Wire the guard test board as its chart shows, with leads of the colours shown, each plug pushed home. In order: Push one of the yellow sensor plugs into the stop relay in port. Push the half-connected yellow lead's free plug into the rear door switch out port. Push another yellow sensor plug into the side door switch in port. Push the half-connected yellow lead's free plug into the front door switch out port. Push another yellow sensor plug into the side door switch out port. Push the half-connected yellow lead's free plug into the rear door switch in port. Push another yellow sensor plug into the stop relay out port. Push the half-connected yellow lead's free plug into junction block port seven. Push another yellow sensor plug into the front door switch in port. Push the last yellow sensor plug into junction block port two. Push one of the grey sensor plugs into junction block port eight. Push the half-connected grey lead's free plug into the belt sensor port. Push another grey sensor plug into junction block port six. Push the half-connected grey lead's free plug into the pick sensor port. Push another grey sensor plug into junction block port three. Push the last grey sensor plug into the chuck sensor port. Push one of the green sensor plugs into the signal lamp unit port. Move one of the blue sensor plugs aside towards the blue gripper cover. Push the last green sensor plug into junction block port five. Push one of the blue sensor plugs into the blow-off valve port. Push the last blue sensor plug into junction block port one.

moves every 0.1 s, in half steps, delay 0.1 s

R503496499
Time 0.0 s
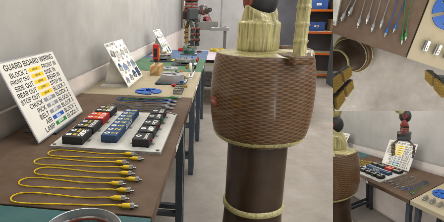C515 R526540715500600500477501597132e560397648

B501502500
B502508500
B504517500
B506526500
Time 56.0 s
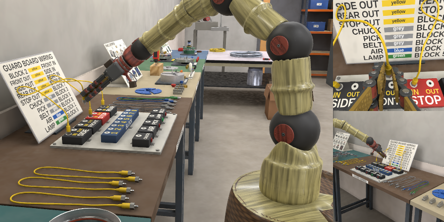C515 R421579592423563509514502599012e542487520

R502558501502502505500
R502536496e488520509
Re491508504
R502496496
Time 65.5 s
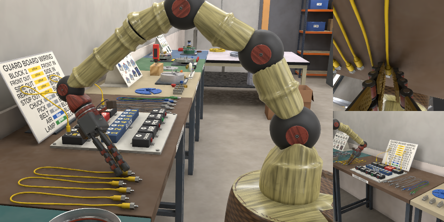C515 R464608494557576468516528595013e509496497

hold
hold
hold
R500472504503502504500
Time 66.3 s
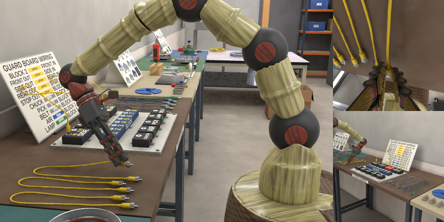C515 R463599496551580468516528595012e517489496

R480402537508504539500
R470412550508504539500
R464422558508504539500
R459434566510504540500
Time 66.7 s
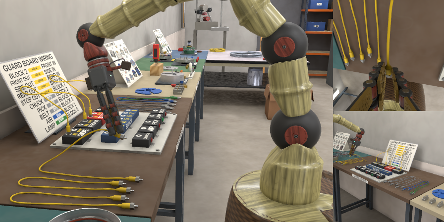C515 R459579503525592472511526596012e535477495

R455446569510504540500
R452458574510504540500
R449466577512504541500
R448476579512504541500
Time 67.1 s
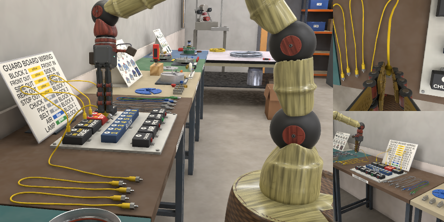C515 R449568518498597477507523597012e544473496

R448484579512504541500
R447490580512506541500
R447492580514506542500
R447498580514506542500
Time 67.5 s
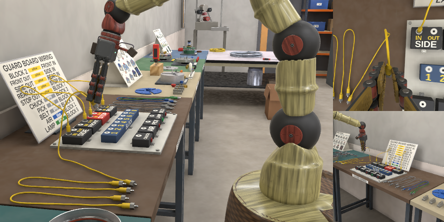C515 R438565534471594485504517598012e548472498

R447502580514506542500
R448510579512504541500
R450518575513504539500
R456528563513506535500
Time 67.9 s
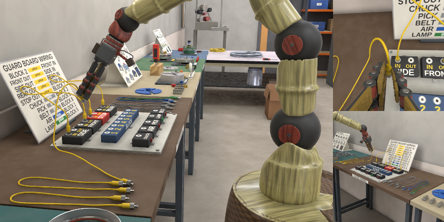C515 R426566551445584493504510599012e548474502

R466534550510506531500
R475540537511506526500
R485544528510504524500
R490550518507504520500e485536515
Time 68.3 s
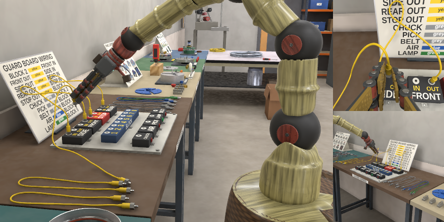C515 R418573563429570501505504600012e546480506

R494558511506502517500
R497564505505502512500
R500560500502502508500
R504538497
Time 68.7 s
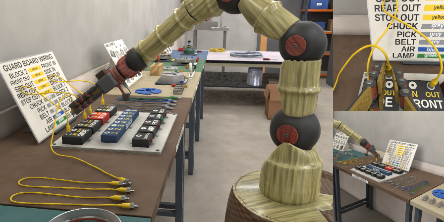C515 R416584566421561505507500600012e544487509

R505514496
hold
hold
hold
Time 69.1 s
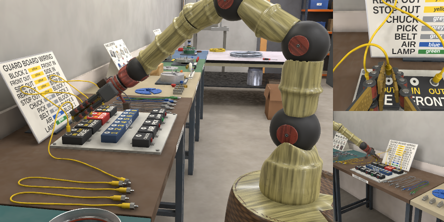C515 R417590566420560506508500600012e543491509

hold
R503498499
R503498499
hold
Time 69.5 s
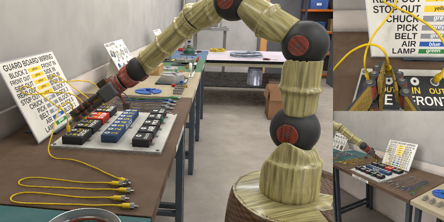C515 R417590566420560506507500600012e543491509

hold
R501508498
R499518497500498500500
R499520497
R503512499
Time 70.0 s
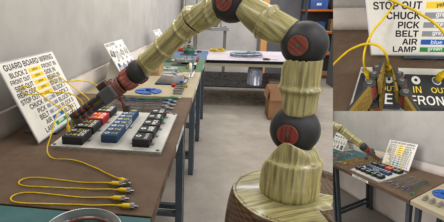C515 R416593566421560505507500600012e542492510

R505508498
R504506497
R503508499
R503508499
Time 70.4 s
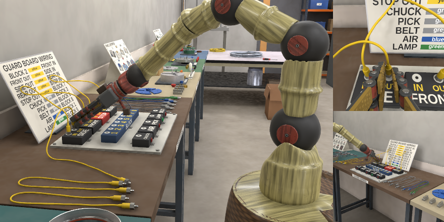C515 R416595566420560505507500600012e541494510

R503508499
hold
hold
R503512499
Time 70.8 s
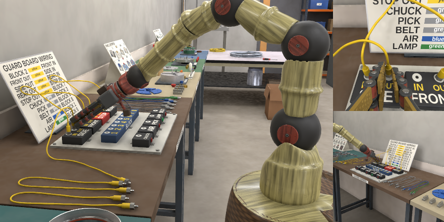C515 R416596566420560505506500600012e541495511

R504518497
R504524497
R504528497
hold
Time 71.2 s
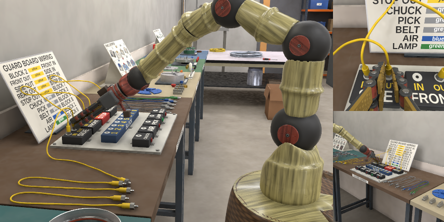C515 R416597566419559505506500600012e541496511

hold
R504510497
R504502497
R502496496
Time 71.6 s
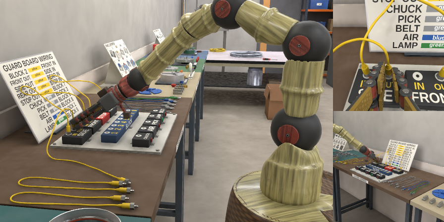C515 R416598566419559505506500600012e541497511

R501492498
hold
hold
R504492497501500503512
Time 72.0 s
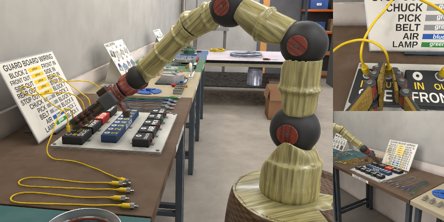C515 R416598566421561505507500600012e541495511

hold
hold
R501492498500500500500
hold
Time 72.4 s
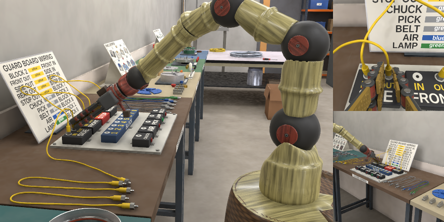C515 R416597566420560506507500600019e541495510

hold
R505496498
R513488498
R523478496
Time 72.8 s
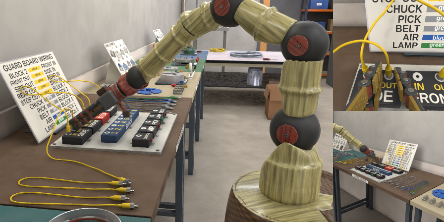C515 R416597566420560505507500600024e541495510

R531466497
R536454497
R534442496496500495500
R527434497490498490500
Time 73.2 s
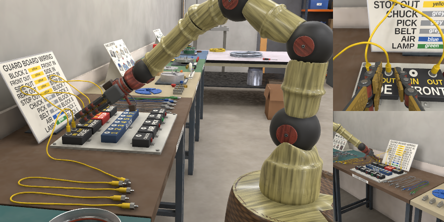C515 R423590565420560506507500600024e546491508

R517438498487498486500
R512450500484498484500
R511452492484500484500
R515452485483500481500
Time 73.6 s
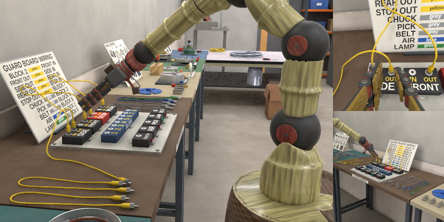C515 R426579565426567499506509599024e549482507

R525460468480500478500
R530472453478500474500
R535486441477500471500
R536498435476500469500
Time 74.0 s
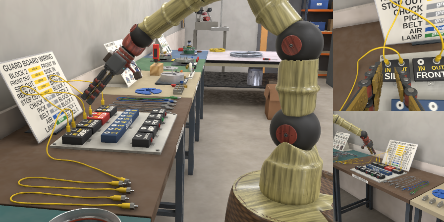C515 R430572558437577489509521597024e550477506

R535510432474502468500
R534512430474502468500
R534514430475502466500
R536514431476502464500
